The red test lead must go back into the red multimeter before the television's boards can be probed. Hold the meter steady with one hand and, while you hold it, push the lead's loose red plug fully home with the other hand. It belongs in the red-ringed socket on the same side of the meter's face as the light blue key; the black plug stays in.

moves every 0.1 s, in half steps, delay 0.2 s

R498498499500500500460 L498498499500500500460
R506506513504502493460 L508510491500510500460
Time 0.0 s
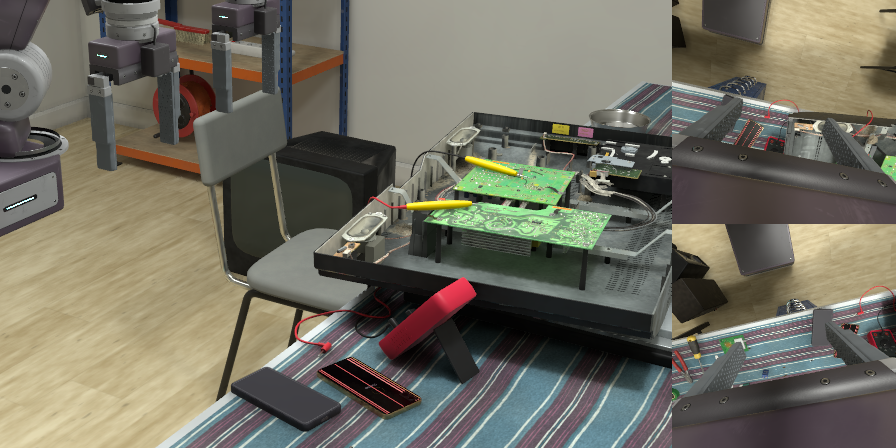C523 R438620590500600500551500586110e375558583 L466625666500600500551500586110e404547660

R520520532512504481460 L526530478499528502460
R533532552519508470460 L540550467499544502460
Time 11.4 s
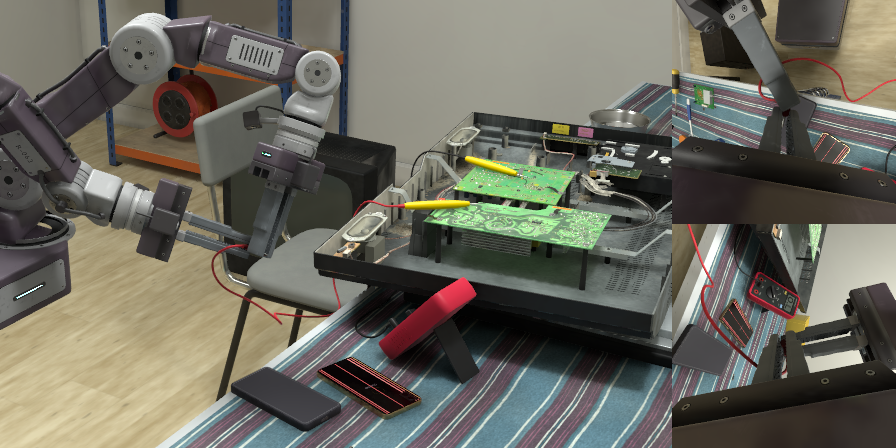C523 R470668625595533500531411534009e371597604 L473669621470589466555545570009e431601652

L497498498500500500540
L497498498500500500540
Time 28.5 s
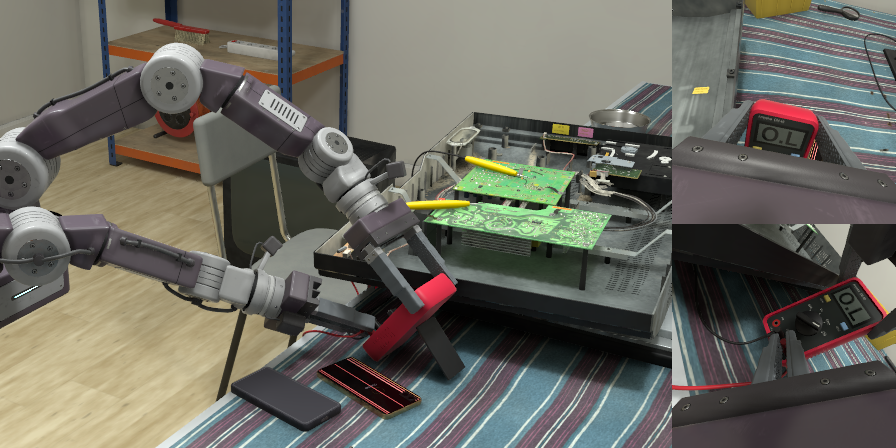C523 R515706636592537515539424448009e397659604 L538687623561565455440500420082e441613656

R502516482
R501516479
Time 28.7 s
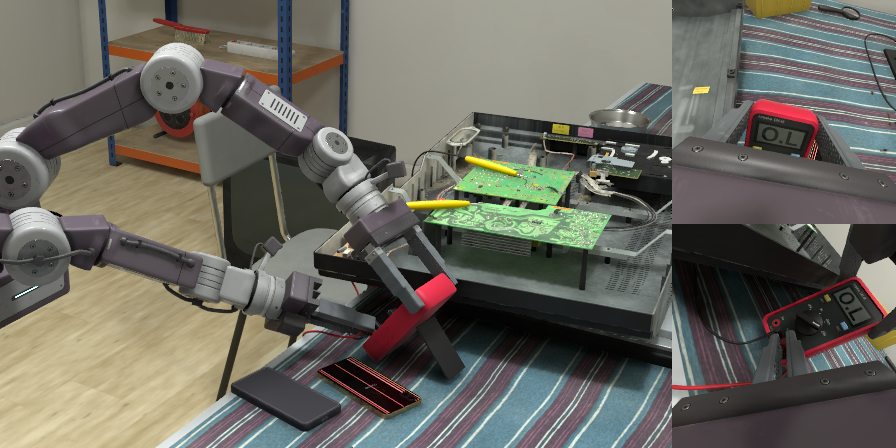C523 R515706636592537515539424448009e397659604 L538687624561565455440500420082e441613656

hold
hold
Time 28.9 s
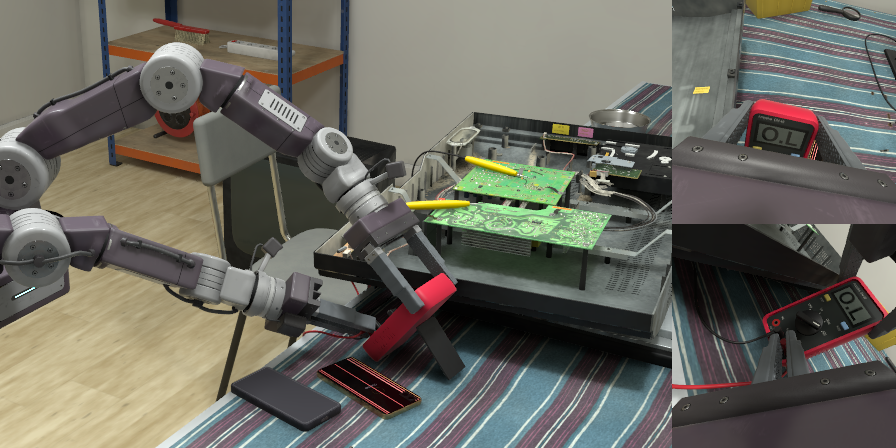C523 R515706636592537515539424448009e397659604 L538687624561565455440501420082e441613656

hold
R497512486
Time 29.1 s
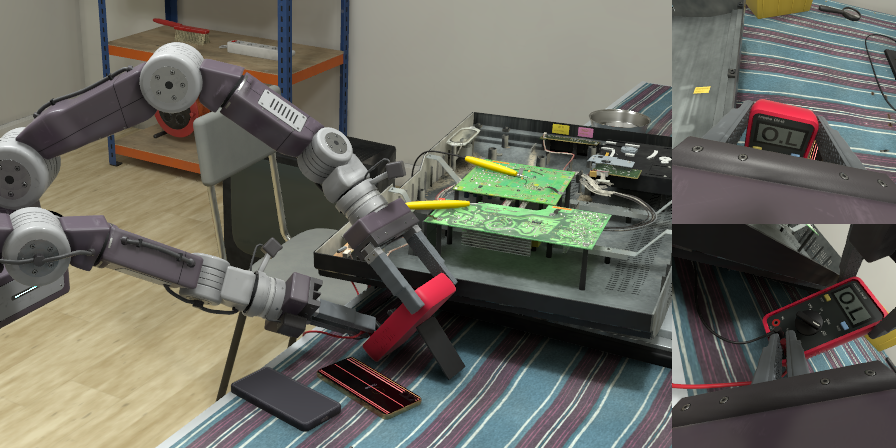C523 R515706636592537516539424448009e398659603 L538687624561565455441500420082e441613656

R493506493
R488500500
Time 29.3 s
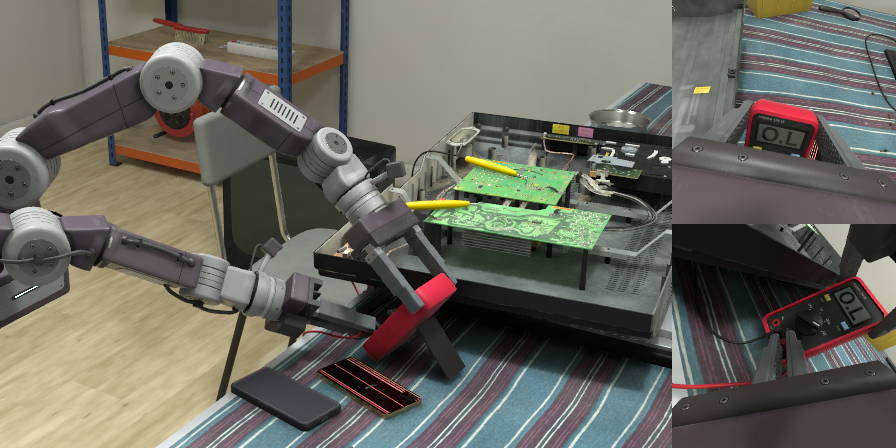C523 R515706636592537516539424448009e398659603 L538687624561565455441501420082e440613656

R484494506
R484492506
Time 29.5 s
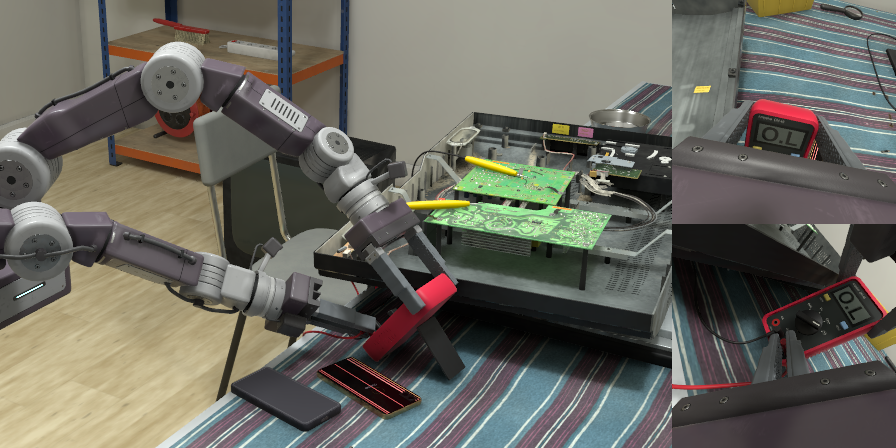C523 R515706636592537515539424447009e398657604 L538687624561566456441500419082e440612656

L497500498
hold
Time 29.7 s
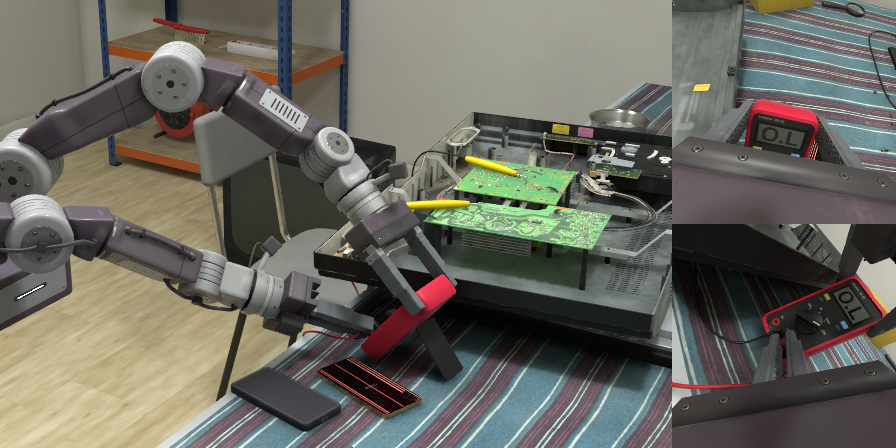C523 R514706636591538514540425447009e398654604 L538687623560567457441500419082e440612655

hold
L496496500500500500500
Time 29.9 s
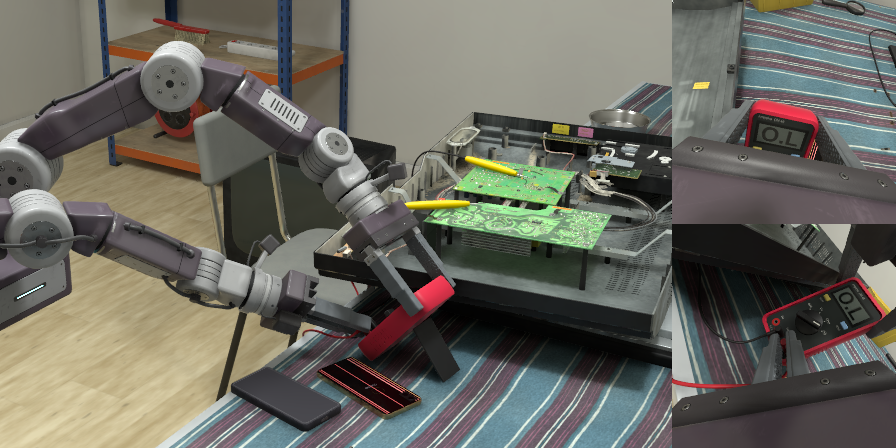C523 R513706636591539514540425447009e398652605 L538688624560568457441500419082e440612655

hold
hold
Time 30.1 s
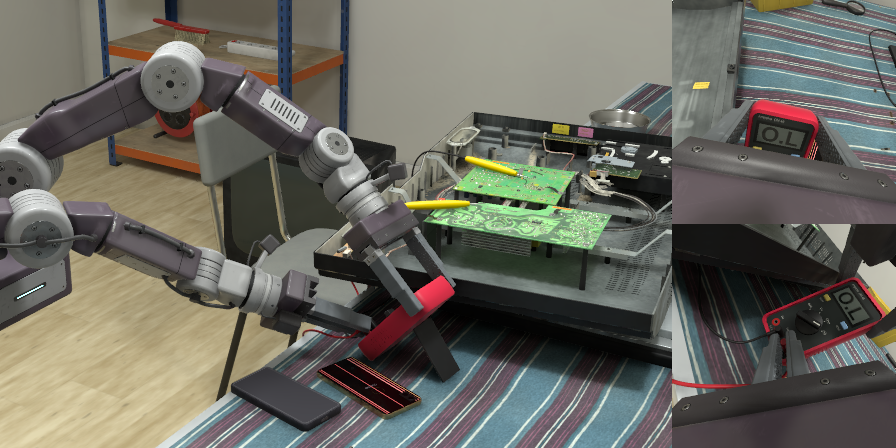C523 R513706636591539514540425447009e398652605 L538688624560568457441500419082e440612655

hold
L497496498
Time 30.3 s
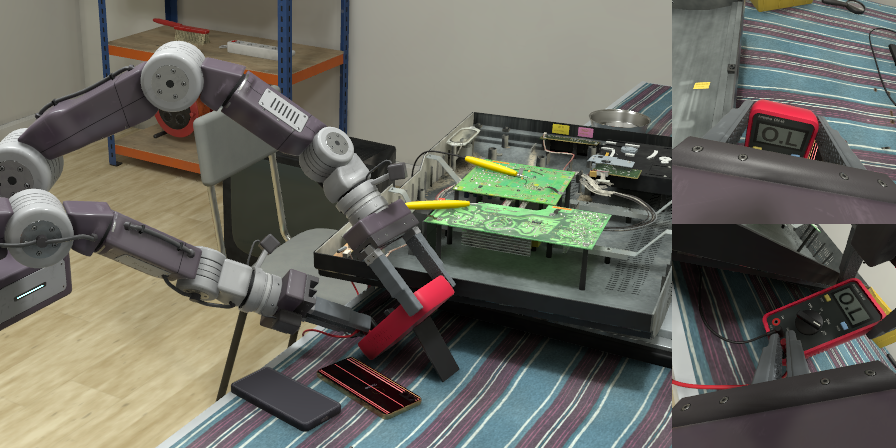C523 R513706637591539514540425447009e397652605 L537688624559568457441501419082e440612655

L496496500500500500500
R497494501
hold
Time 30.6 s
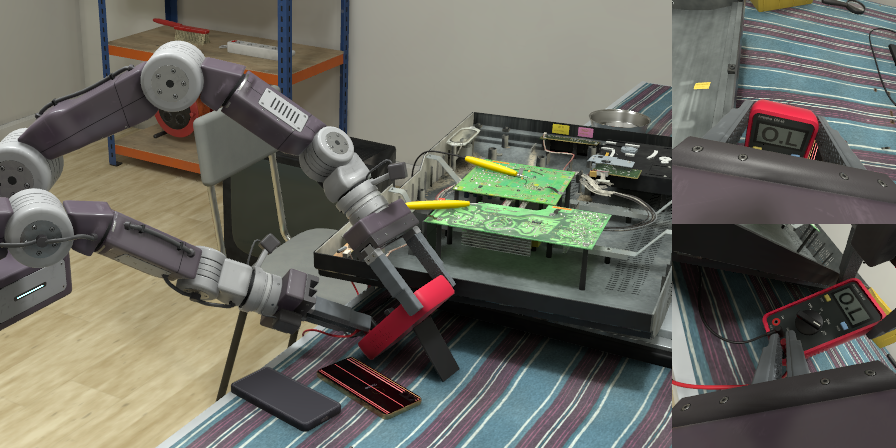C523 R513706637591539514540425447009e397652605 L537688624559568457441501419082e440612655

hold
R497494498501500498511 L496498500500498500510
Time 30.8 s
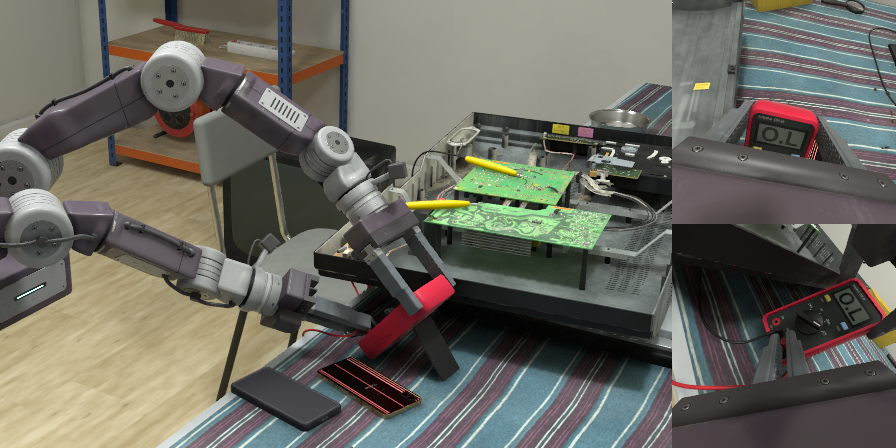C523 R513706637591539514540425447009e397652605 L537688624559568457441501420082e440612655

L497498498500500500509
hold
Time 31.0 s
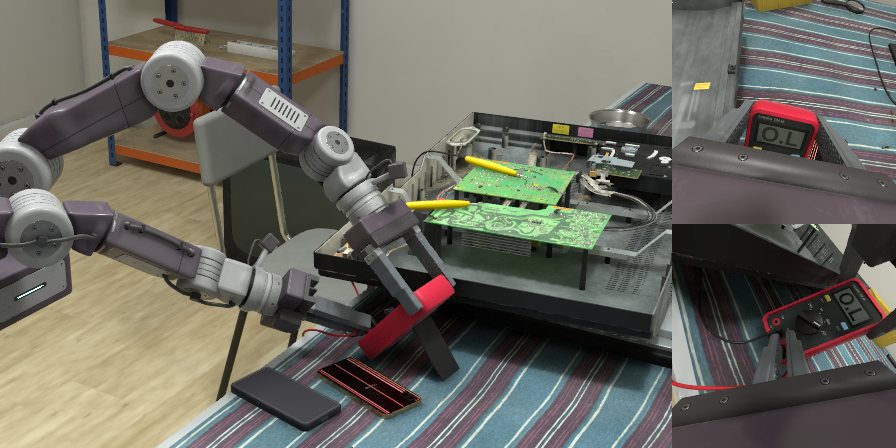C523 R513706637591539514540425447009e397652605 L537688624559568457441501419082e440612655

L497498501
hold
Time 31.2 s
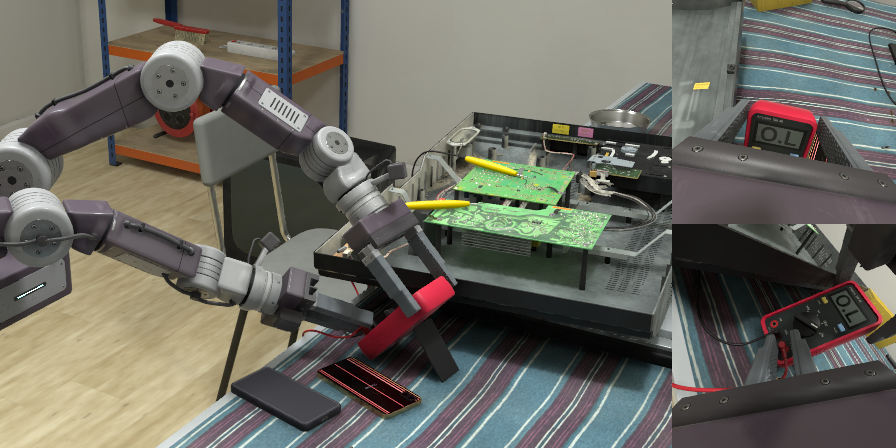C523 R514705637591539514540425447020e398652605 L537688624559568457441501419092e440612655

hold
R494496498 L494494501498498499500
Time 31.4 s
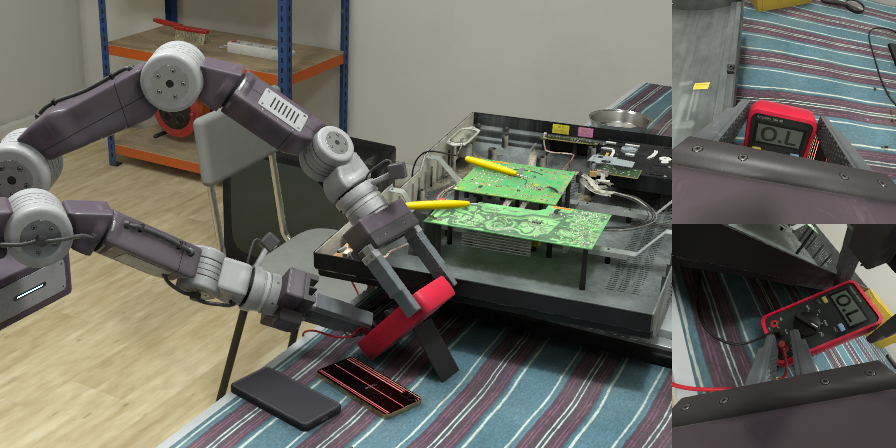C523 R514705637591538514540425447020e398652605 L537688624559568457441501420091e440612655

R477482502 L484476506497498498500
R459464509 L471456515497498498500
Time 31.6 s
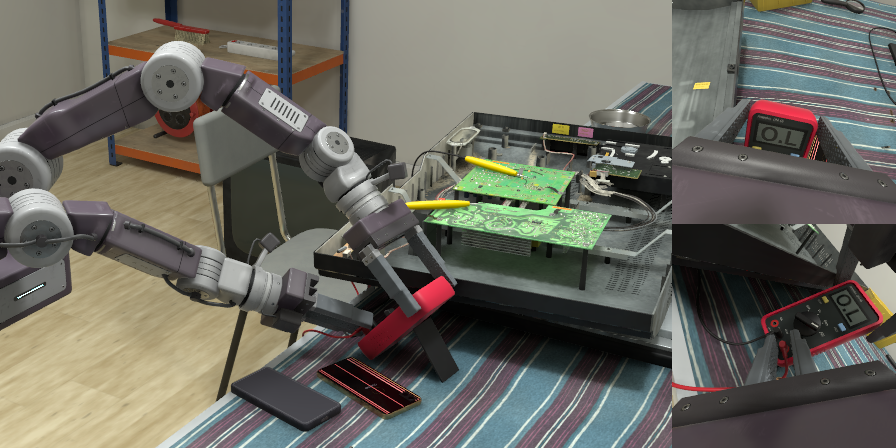C523 R514705637591538514540425447020e398652605 L537688624559568457441501420091e440612655

R450442515 L460440522
R456430517 L456432524
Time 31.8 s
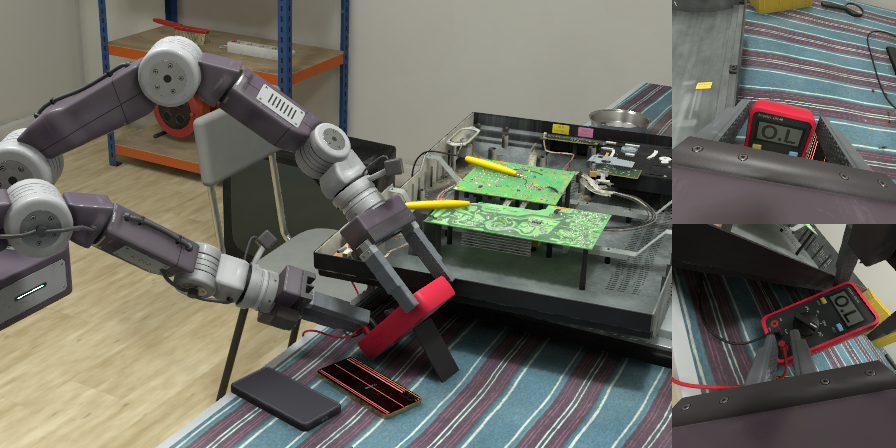C523 R512704637591538514540425447020e397649605 L536686624560567457441500419091e439610656

R466432516 L462434523
R474442514 L472444518500500500500
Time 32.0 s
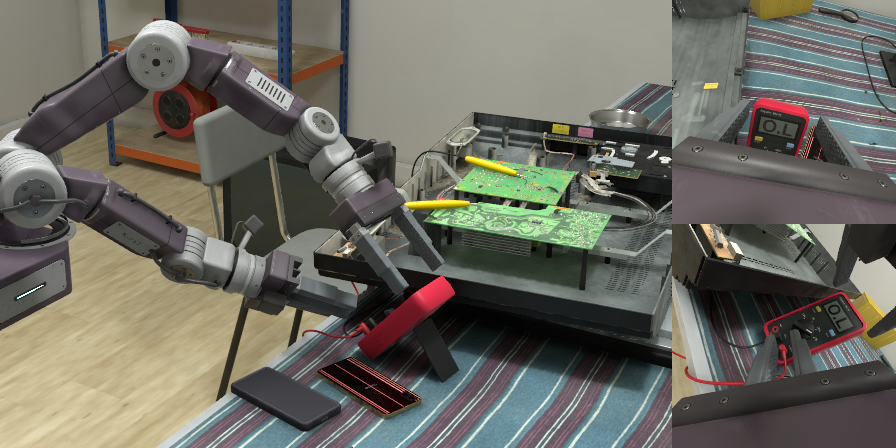C523 R506697639591538515540425447020e396638607 L532678627561566456442500419091e435604657

R486464507 L485468509
L493488503
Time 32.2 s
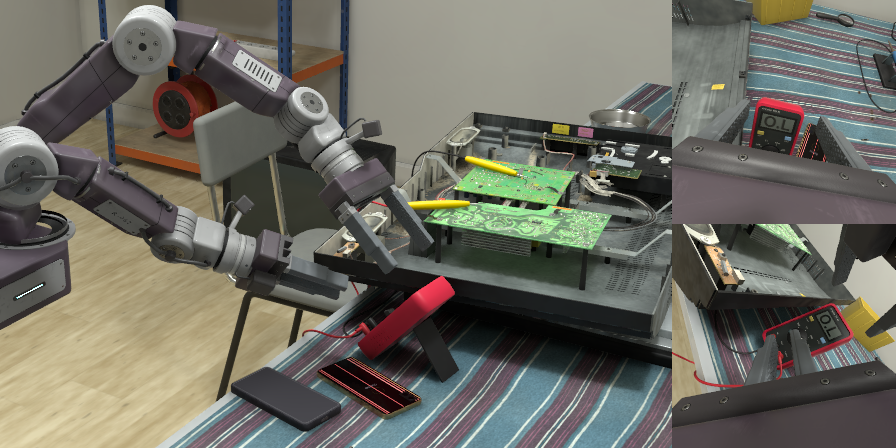C523 R504691641591538515540425447020e393631608 L529673629561566456442500419091e430599658

hold
L498498499
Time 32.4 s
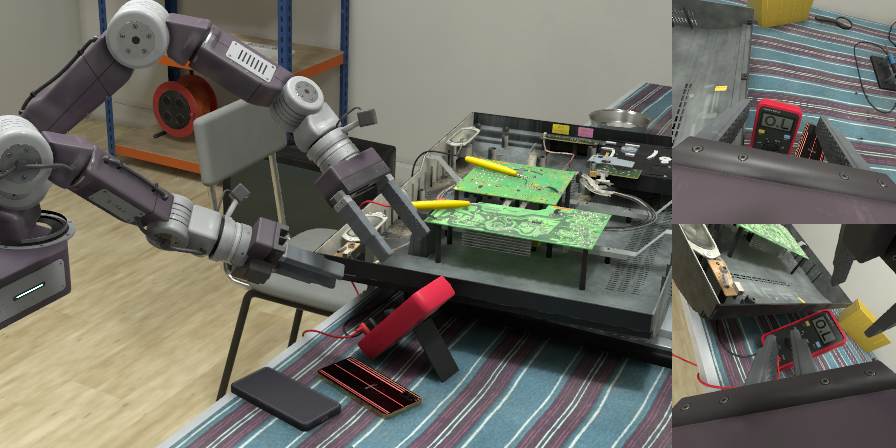C523 R502687642591538514540425447020e392627608 L527669631561566456442500419091e427597659

hold
hold
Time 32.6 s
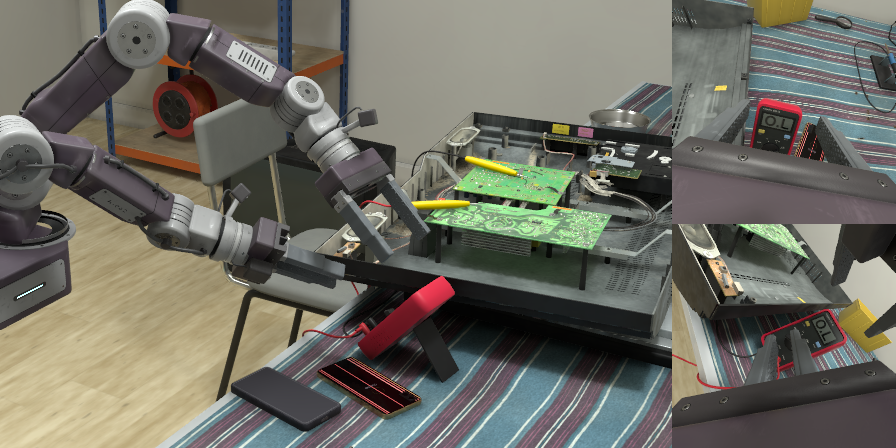C523 R503687642591539514540425447020e392627608 L527669631561566456442500419091e427597659

hold
hold
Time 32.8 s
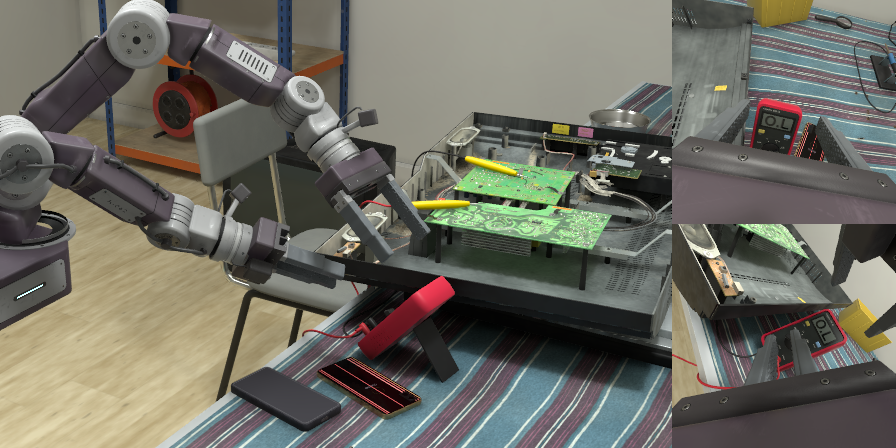C523 R502687642591539514540425447020e392627608 L527669631561566456442500419091e427597659

hold
hold
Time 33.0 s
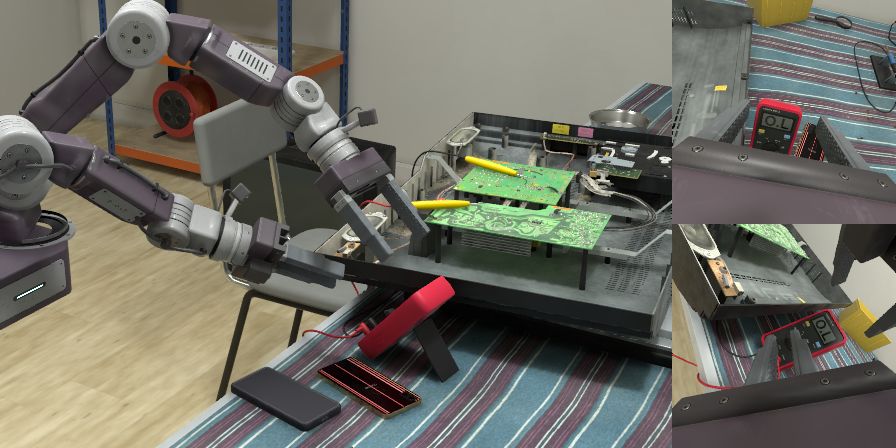C523 R502687642591538514540425447020e392627608 L527669631561566456442500419091e427597659

hold
hold
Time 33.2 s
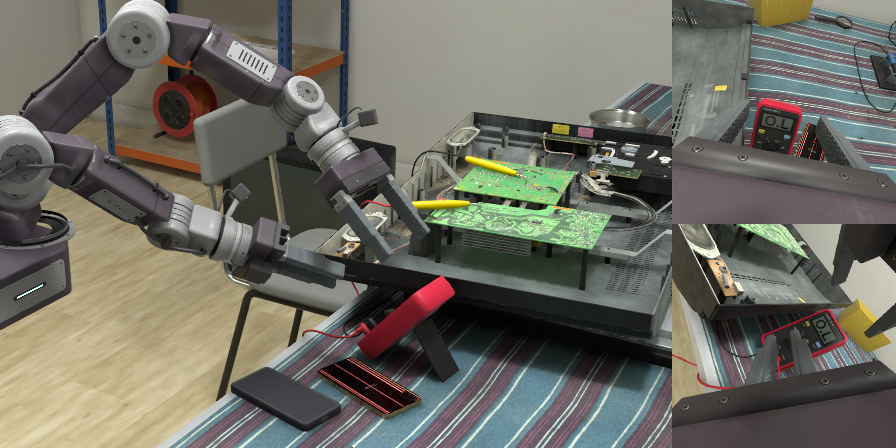C523 R502687642591538514540425447020e392627608 L527669631561566456442500419091e427597659

hold
hold
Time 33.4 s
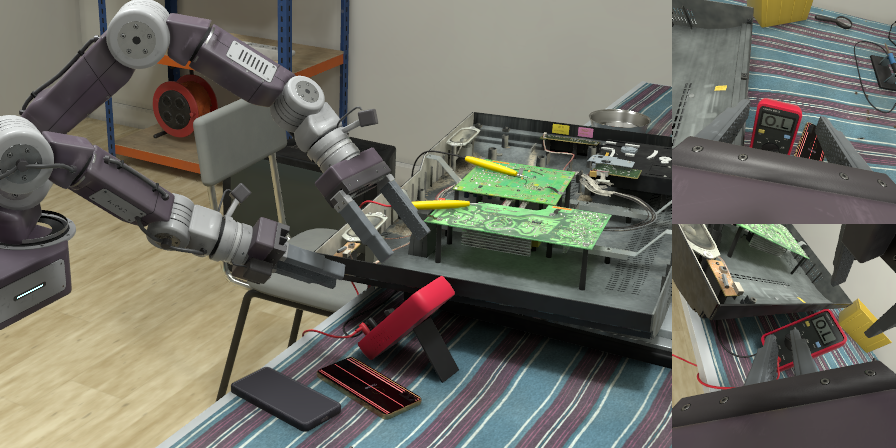C523 R502687642591538514540425447020e392627608 L527669631561566456442500419091e427597659

done
